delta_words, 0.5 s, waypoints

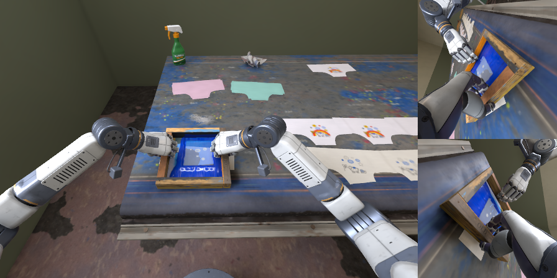R 57 529 390, 0 92 39, -100 0 -2, 19, tips 15 29 124, 21 64 125, 5 64 125, -12 64 121, -28 61 109. L -159 528 385, 0 92 39, -100 0 -1, 19, tips 15 -30 124, 21 -64 125, 4 -64 125, -13 -65 122, -28 -61 109. Base. Head 0 49. Camera 556, 0 75 66, 100 0 0

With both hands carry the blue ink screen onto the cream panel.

R down 4 tipaway 0 close 14t501500500i500499500m500499500r500499500 L down 3 tipaway 0 close 14t501500500i500501500m500501500r500501500l500499500 B500500500
